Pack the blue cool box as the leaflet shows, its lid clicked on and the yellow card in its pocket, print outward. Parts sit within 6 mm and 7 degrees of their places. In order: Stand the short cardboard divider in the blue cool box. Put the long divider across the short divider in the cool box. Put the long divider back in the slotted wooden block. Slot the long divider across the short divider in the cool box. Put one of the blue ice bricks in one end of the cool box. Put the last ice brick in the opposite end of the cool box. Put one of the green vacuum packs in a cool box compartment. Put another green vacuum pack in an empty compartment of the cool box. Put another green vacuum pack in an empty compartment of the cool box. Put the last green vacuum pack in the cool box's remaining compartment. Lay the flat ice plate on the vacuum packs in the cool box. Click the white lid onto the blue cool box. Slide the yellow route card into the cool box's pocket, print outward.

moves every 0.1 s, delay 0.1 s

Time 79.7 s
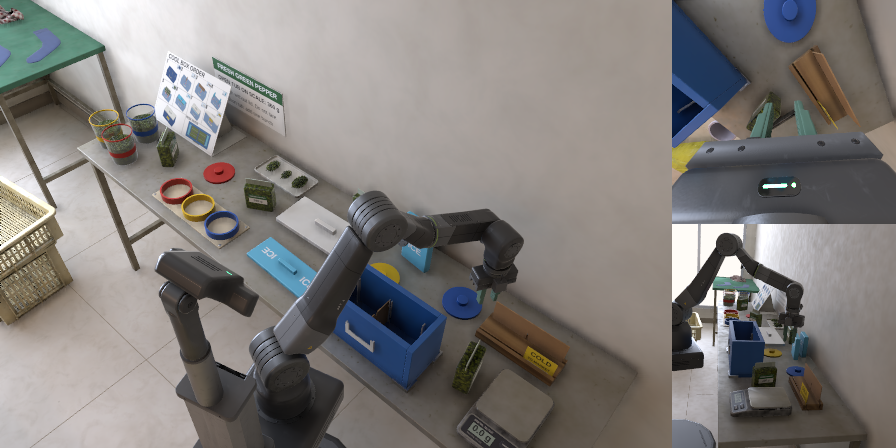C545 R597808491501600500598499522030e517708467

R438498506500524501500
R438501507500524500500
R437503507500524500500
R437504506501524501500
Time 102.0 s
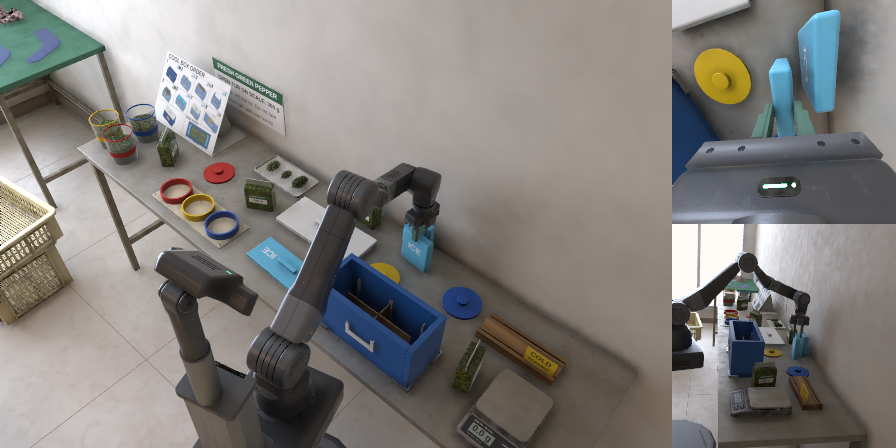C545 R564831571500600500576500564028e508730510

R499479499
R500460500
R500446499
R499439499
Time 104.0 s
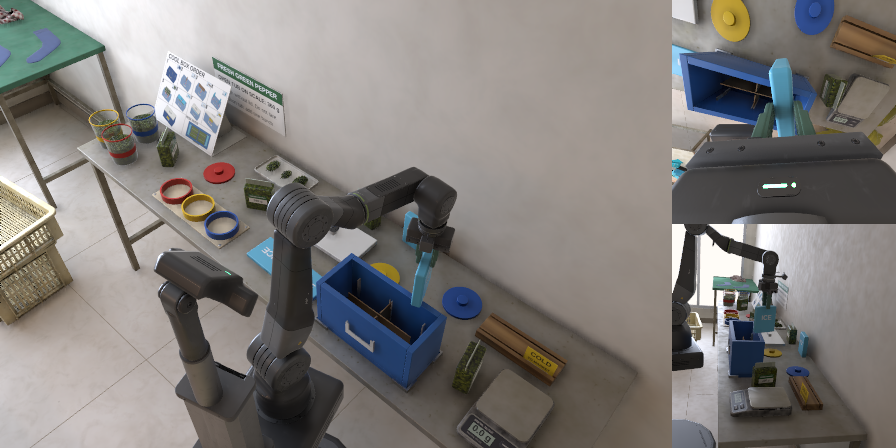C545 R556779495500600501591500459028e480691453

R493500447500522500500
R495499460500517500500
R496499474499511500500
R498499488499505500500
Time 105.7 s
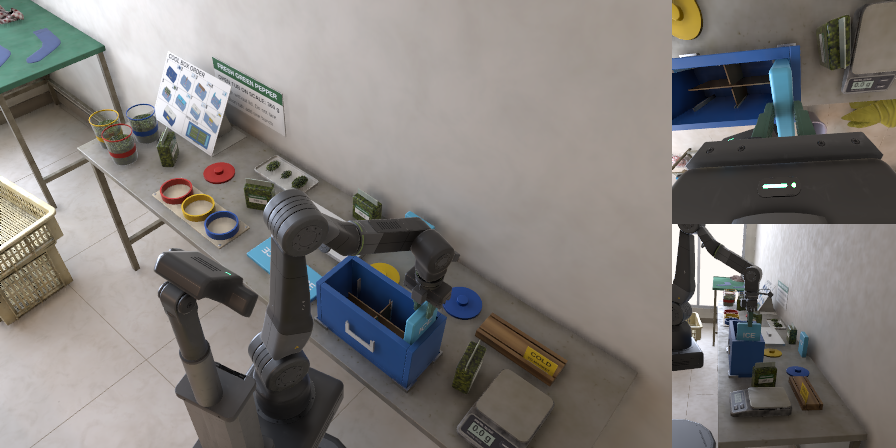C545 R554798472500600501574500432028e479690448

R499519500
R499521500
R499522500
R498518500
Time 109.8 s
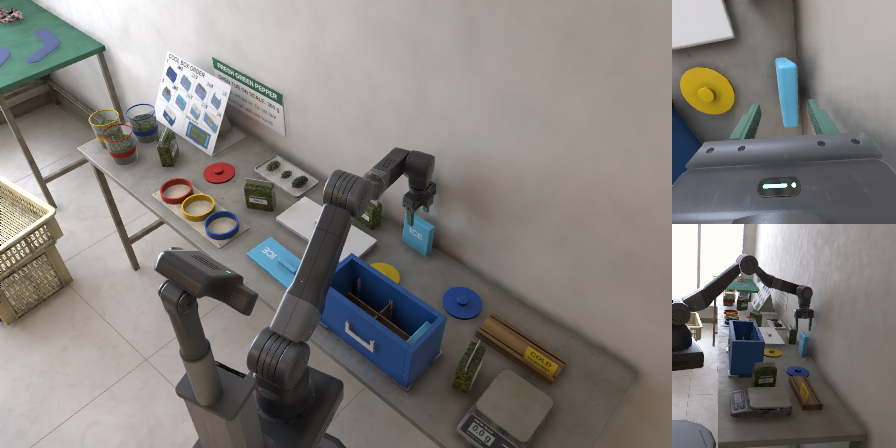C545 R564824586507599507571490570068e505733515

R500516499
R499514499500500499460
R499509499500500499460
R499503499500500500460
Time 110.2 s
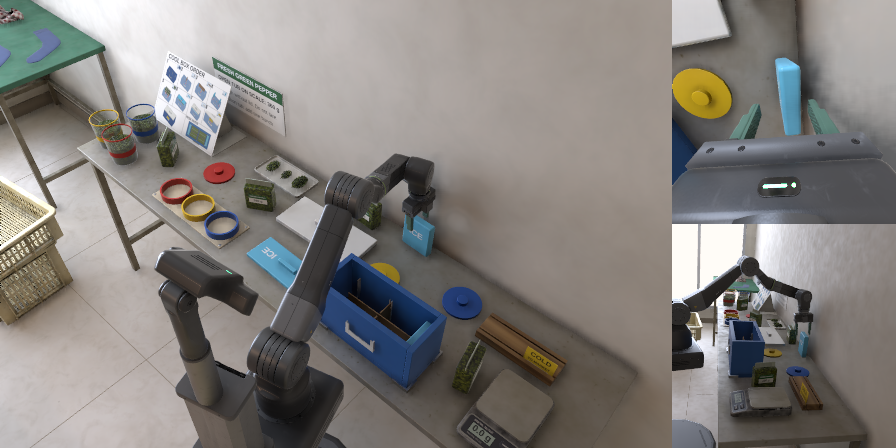C545 R565830586508599507571489570068e506735516

R500500499
R500500499500500500460
R499500499500500500468
hold
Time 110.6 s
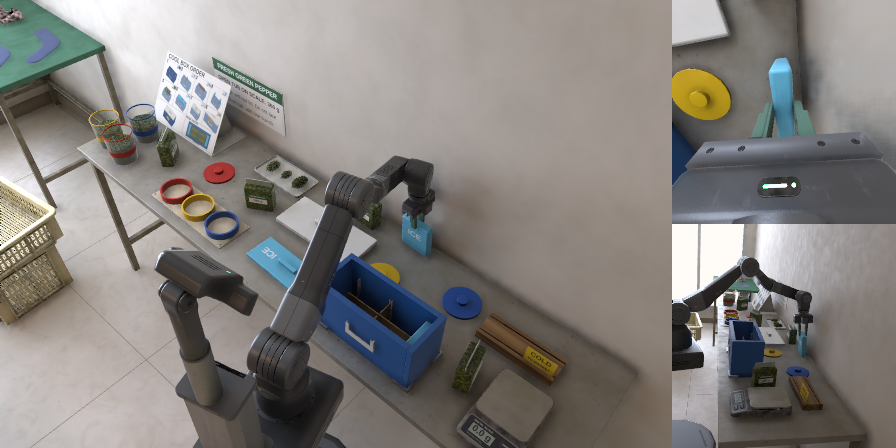C545 R565831586508599507571490570028e506736517

hold
hold
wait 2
R499490499
R499478499
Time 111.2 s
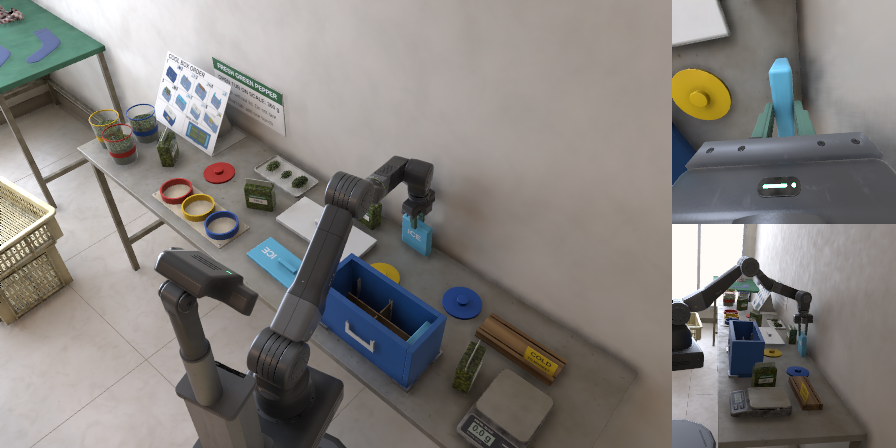C545 R565831586508599507571490570028e506736517

R500459500
R500445499
R499438499
R498437498501501500500
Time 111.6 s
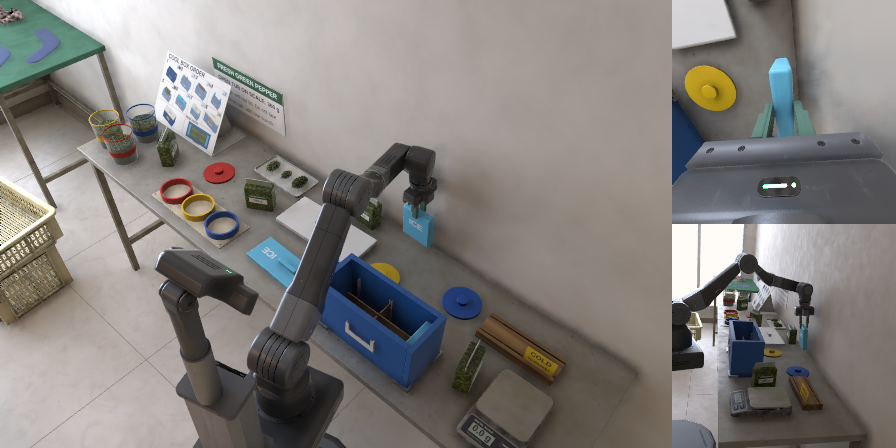C545 R565816586507599507571490570028e504730513

R493438493500505500500
R487441486500509500500
R478449477500515500500
R470459468500520501500
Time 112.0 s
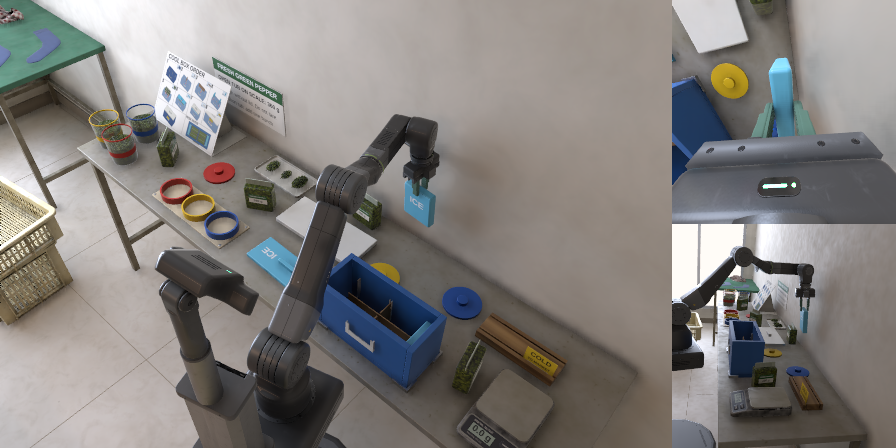C545 R562790583507600506576490564028e500722507

R465474463499523501500
R463486461499525502500
R462495461499526502500
R462499460499526502500
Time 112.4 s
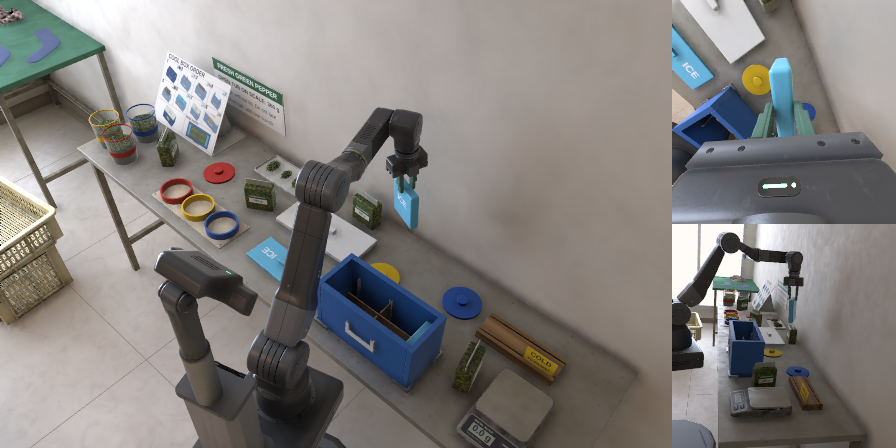C545 R548778568507600503593492535028e489706492

R462501460500525502500
R462501460500525502500
R463501460500526502500
R463501461500526502500
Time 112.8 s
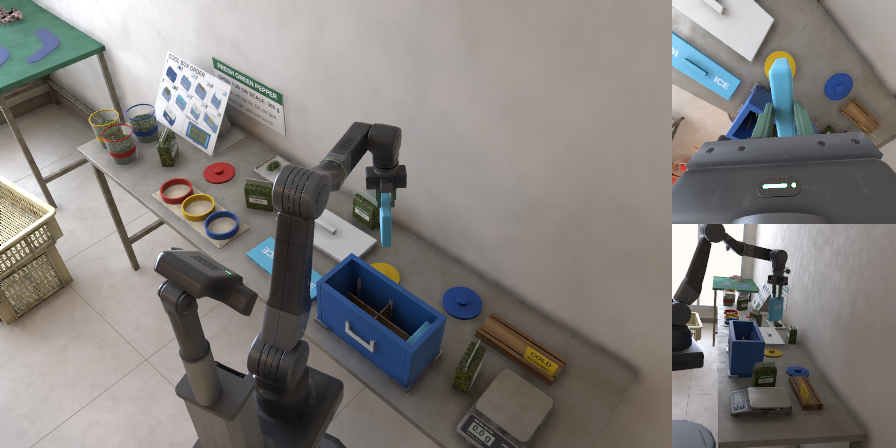C545 R531778550505600500600495496028e478696475

R462501461500525502500
R462501461500525502500
R463500462501525502500
R466500464501524502500
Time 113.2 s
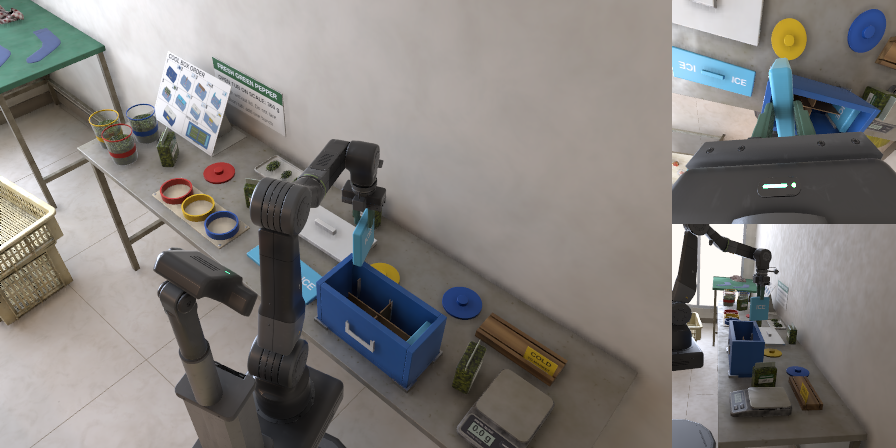C545 R515779533502600499591497458028e470691457

R473500471500519501500
R482500481500512501500
R491499491500506501500
hold
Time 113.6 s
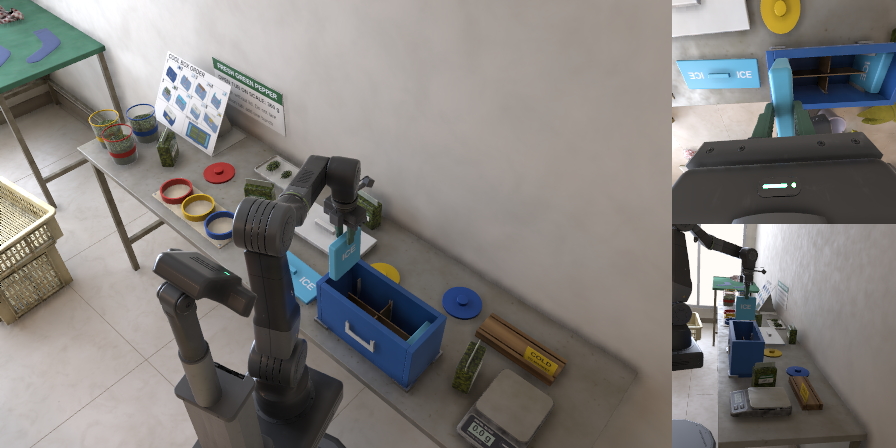C545 R503780520500600500575499434028e464689443

hold
hold
R500506500
R500514500501500500500
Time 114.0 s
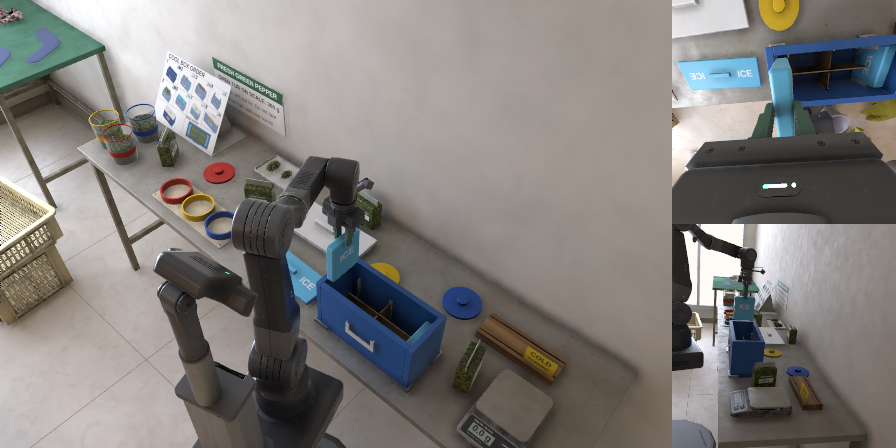C545 R502780519500600500574500433028e464689442

R499522500
R499527500
R499528500
R499527500
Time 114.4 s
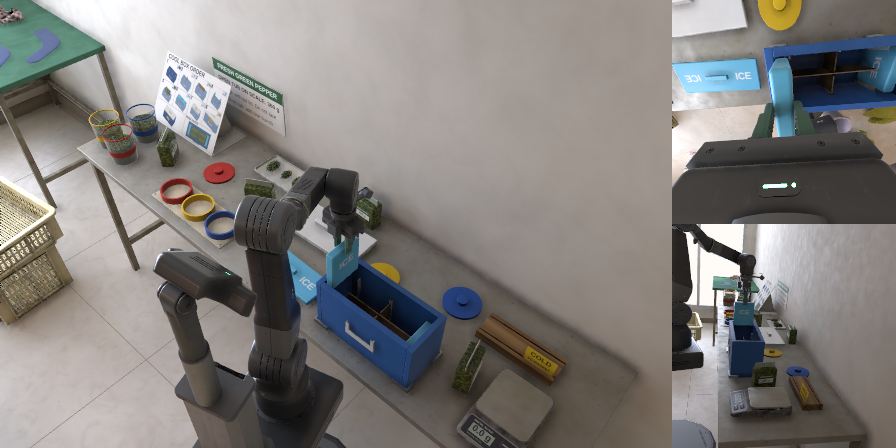C545 R502790520500600500574500433028e465689446

R499522500
R500516500
R500516499
R500520499
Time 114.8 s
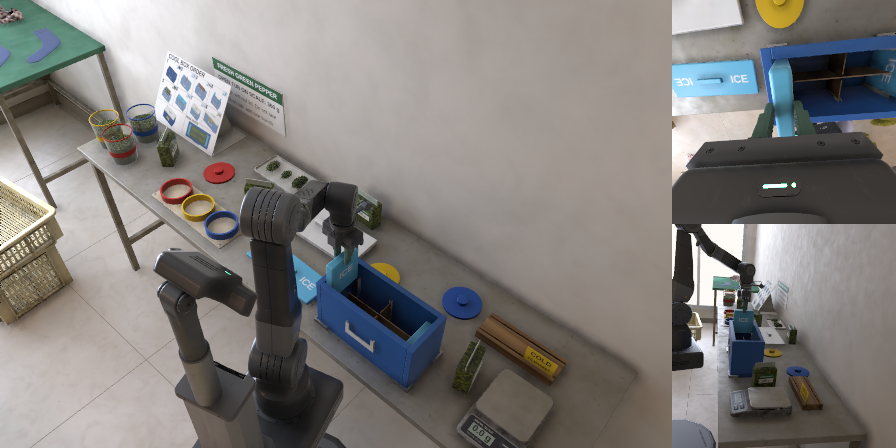C545 R502800520500600500574500433028e467690452

R500522499
R500522499
R499518499
R499513499500500500512
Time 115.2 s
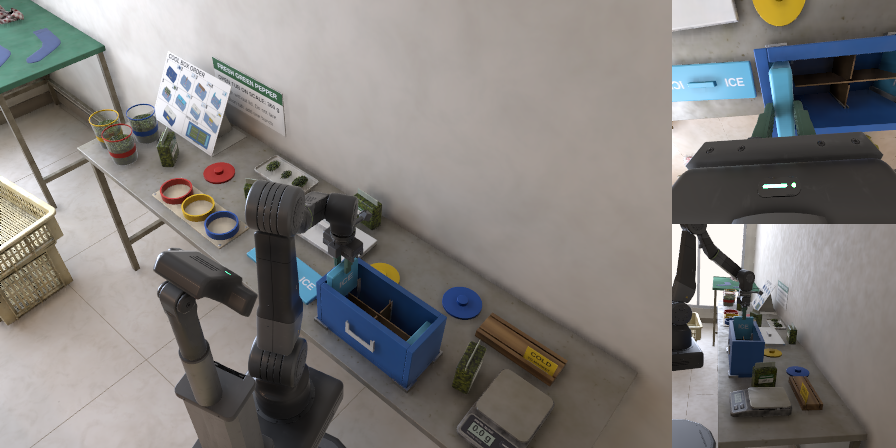C545 R502811520500600500574500433028e469691459

R500506499
R500501500
hold
hold
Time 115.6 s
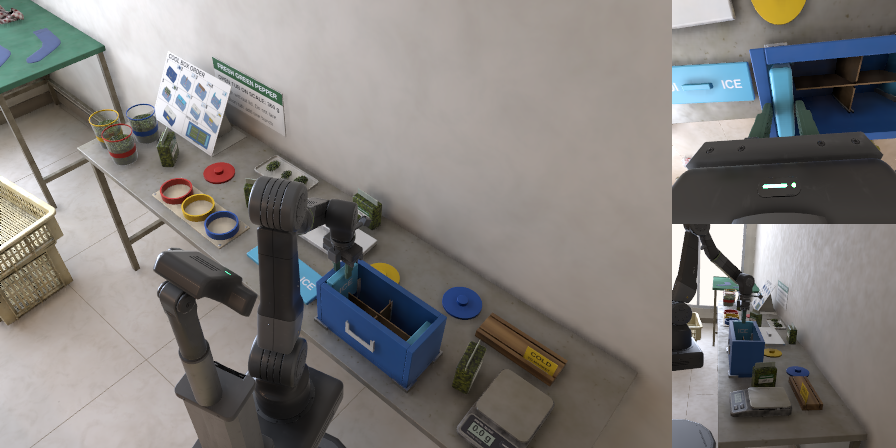C545 R502815520500600500574500433040e469691462

hold
hold
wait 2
R499491500
R496483504500499500495
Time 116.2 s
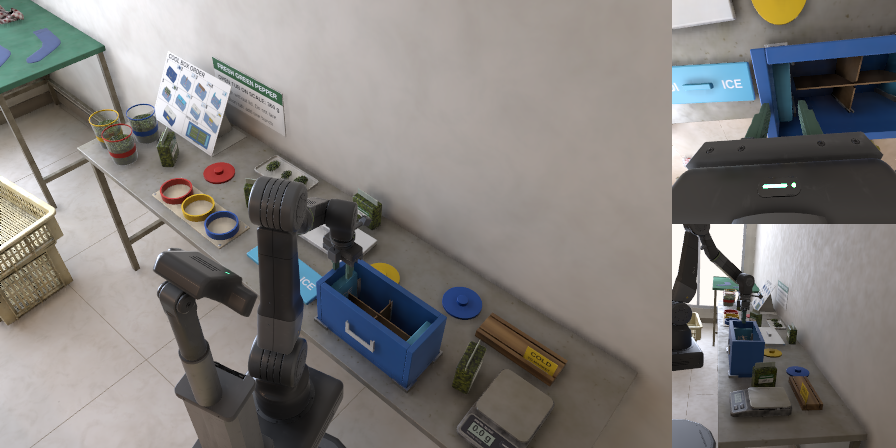C545 R502814520500600500574500433040e469691462

R485482516500496500500
R473486529500493500500
R465493539500491500500
R461499543500491500500
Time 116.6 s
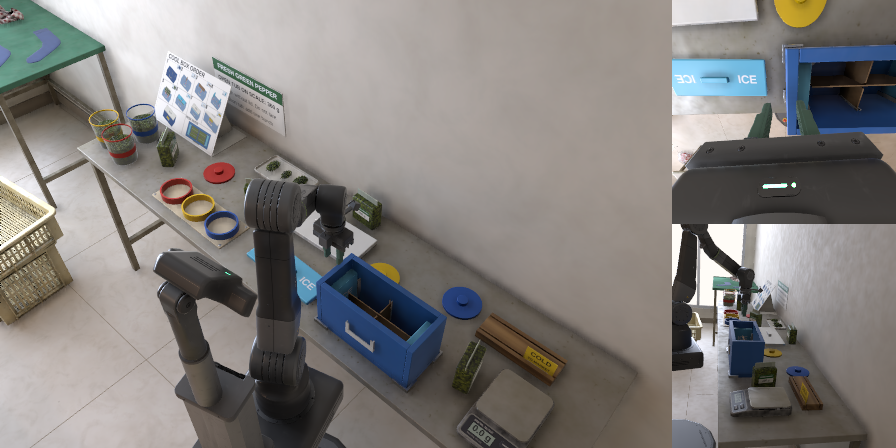C545 R494807529500600501579500438035e467691460

R460501544500490500500
R461501544500490500500
R461501545500490501500
R461501544500490501500
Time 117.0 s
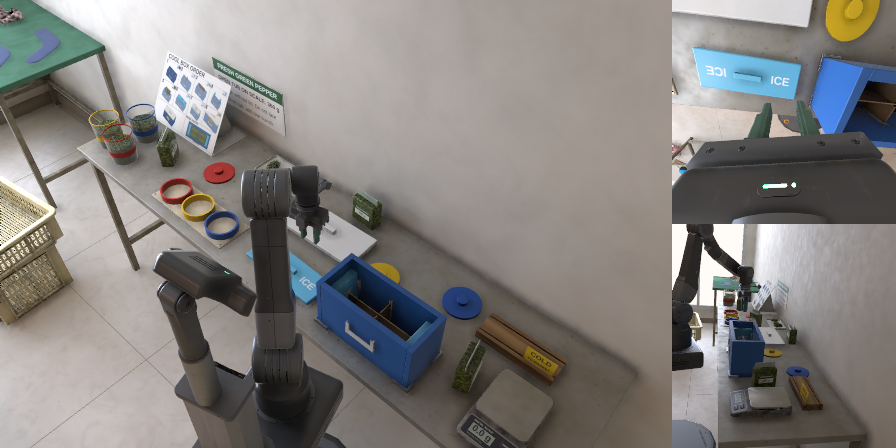C545 R476807549501600500587499451035e462694473

R461501544501490500500
R460500544501490500500
R460500544500490501500
R461500544500490501500
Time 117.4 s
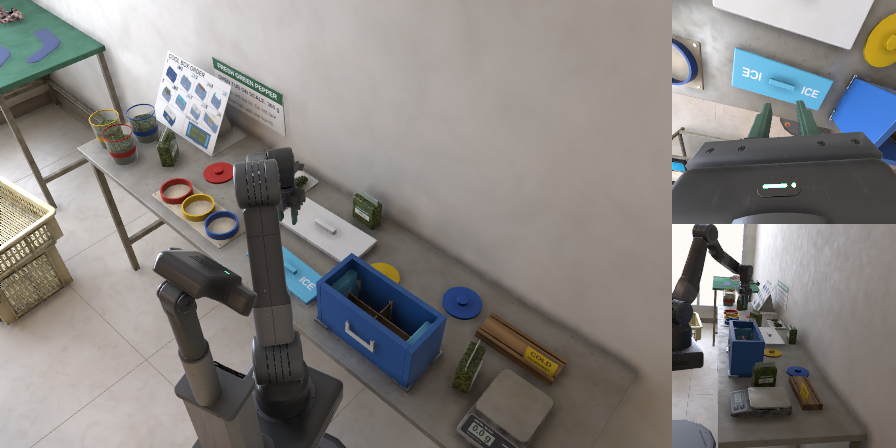C545 R458808569501600500594499465035e455701487

R462501543501490501500
R461500543501490500500
R461500543501490500500
R462500543501490501500
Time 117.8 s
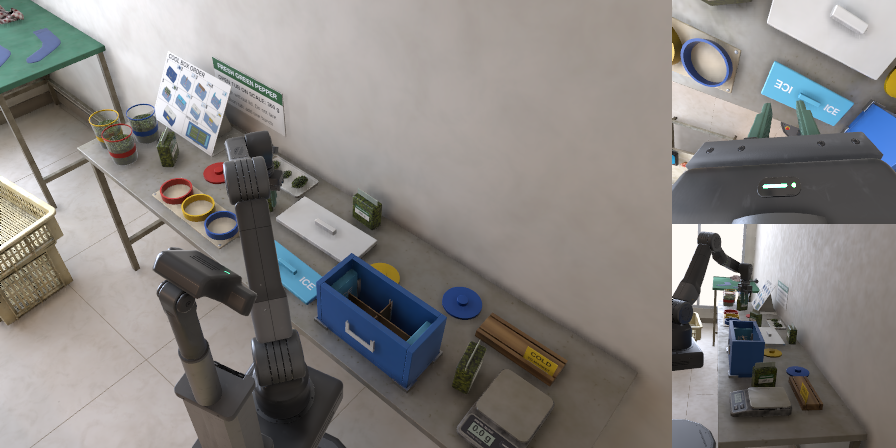C545 R440808588501600500598499480035e447711502

R464500541500491501500
R467500537500492500500
R475500527501494500500
R484499517501496501500
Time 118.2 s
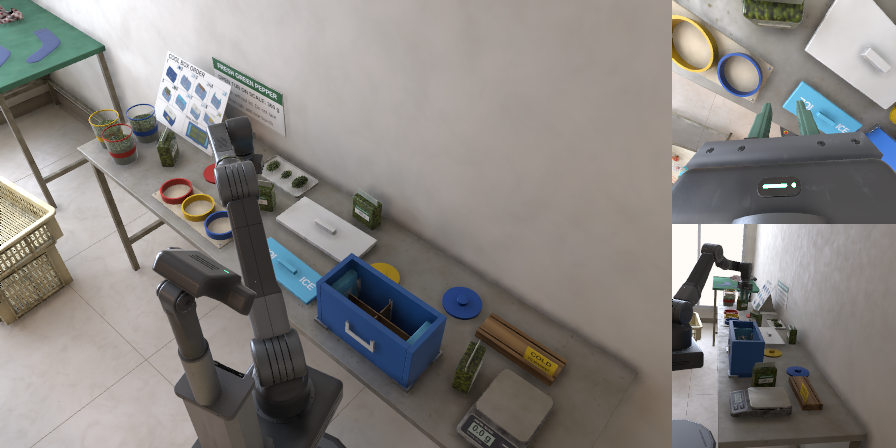C545 R424809606501600499600499493035e437726516

R493498507
R498499501
hold
hold
